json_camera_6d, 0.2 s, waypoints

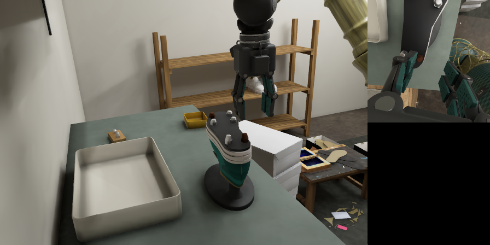R 164 -33 728, 7 92 38, 99 -11 8, 54. Base. Camera 517, -7 -93 -37
{"arm": {"position": [0.164, -0.033, 0.728], "rotation": [-0.117, -0.374, 0.920, 0.990, -0.114, 0.080], "gripper": 0.054}, "base": [0.000, 0.000, 0.000]}

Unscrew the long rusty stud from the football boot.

{"arm": {"position": [0.148, -0.017, 0.729], "rotation": [-0.117, -0.371, 0.921, 0.991, -0.111, 0.081], "gripper": 0.054}, "base": [0.000, 0.000, 0.000]}
